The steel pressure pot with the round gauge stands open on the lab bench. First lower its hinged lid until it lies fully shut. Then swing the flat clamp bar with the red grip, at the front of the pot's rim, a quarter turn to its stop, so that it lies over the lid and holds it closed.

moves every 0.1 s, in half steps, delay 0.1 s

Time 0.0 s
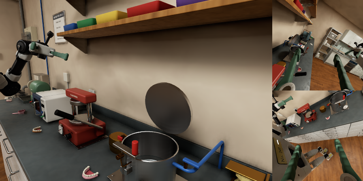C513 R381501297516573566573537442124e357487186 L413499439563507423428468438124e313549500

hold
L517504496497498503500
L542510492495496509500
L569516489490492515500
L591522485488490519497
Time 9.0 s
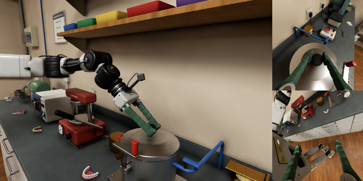C513 R386524297509574567569544442124e358505184 L523565379566567466457497410033e412518451

L493502507503500500500
L492504506
L492504506504500498500
L492506506505500497500
hold
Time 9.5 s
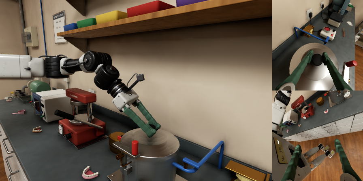C513 R386524297509574567569544442124e358505184 L523565379567566466457498410033e412518451

hold
L499498501500500500500
hold
hold
hold
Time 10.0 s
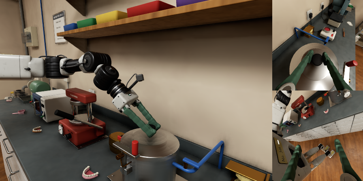C513 R385524297509574567569544442124e358505184 L523565379567566467457499410033e412518451

L500500500
hold
hold
hold
L500500500500500500514
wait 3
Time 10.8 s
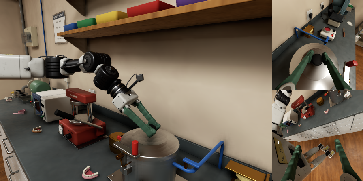C513 R385524297509574567569544442124e358505184 L523565379567566467457499410033e412518451

hold
hold
hold
hold
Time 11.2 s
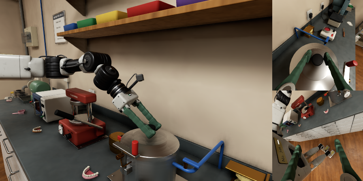C513 R385524297509574567569544442124e358505184 L523565379567566467457499410047e412518451

L500500500500500500516
L492492503503500500500
L479482508506498500507
L466464505504496501500
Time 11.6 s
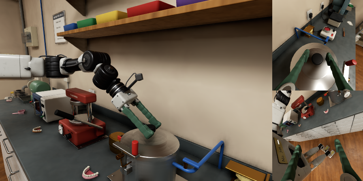C513 R385524297509574567569544442124e358505184 L521564380568566468457500410063e412518452

L454450494502496504497
L449452473502494507500
L448470453502494507500
L454490438502494507500
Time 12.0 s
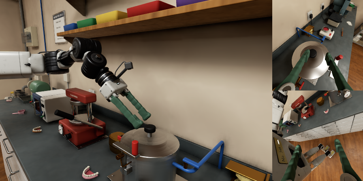C513 R385524298509574567569544442124e358505184 L511554376567569471460500408060e411512454

L463510430502494507497
L476522428502494507500
L489534428503494505500
L501538439503494505500
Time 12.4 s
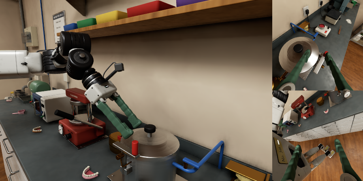C513 R385524297509574567569544442124e358505184 L504557361565572475465500406057e414511443

L511534454502494504477
L518526473
L518520486
L512512495
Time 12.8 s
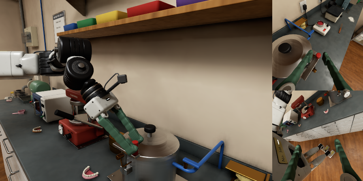C513 R385524297509574567569544442124e358505184 L507564352564574478468500405034e417513430

hold
hold
L500500500500500500466
L500500500
hold
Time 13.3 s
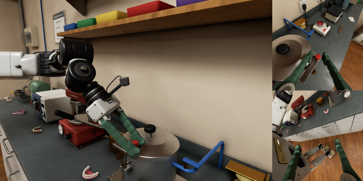C513 R385524297509574567569544442124e358505184 L508565352564574478468500405034e417513429

hold
hold
hold
hold
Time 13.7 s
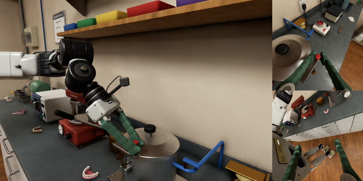C513 R385524297509574567569544442124e358505184 L508565352564574478468500405017e417513429

hold
L491498495500508500500
L484498488500516500500
L475498483500528500500
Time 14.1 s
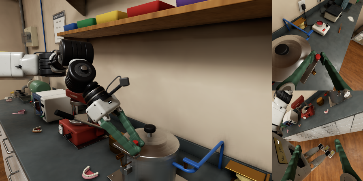C513 R386524297509574567569544442124e358505184 L508565351563574476464500407016e417513431

L468498479499538501500
L462498480499542501500
L458500481500542503500
L454500486500540503500
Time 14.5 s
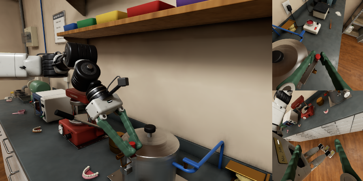C513 R386524297508574567569544442124e358505184 L504565349554573459439501421016e416515438

L451500489500540503500
L447500493502540504500
L448500499502538504500
L452500503502538504500
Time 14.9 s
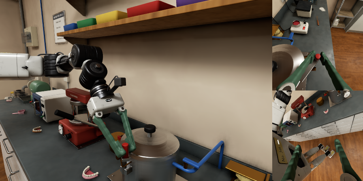C513 R386524297508574567569544442124e358505184 L498565347540573444418501442017e415515442

L456500507502538504500
L458500511502538504500
L460500515503540503500
L461500519503540503500
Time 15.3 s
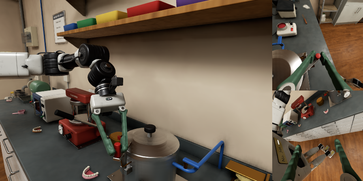C513 R386524297508574567569544442124e358505184 L494565348524573436406500465016e415513442

L463500521503538503500
L466500523503534503500
L470500524503530503500
L473500524503520503500
